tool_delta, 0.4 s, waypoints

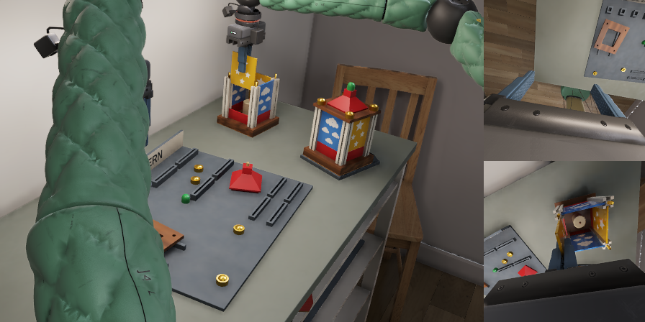R 49 524 1474, 1 100 0, 61 0 79, 3. L -144 369 664, 0 100 0, 52 0 85, 110. Base. Camera 709, 4 48 87, 100 -8 0

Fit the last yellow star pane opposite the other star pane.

R501501518500500500497 L500500500 B500500500
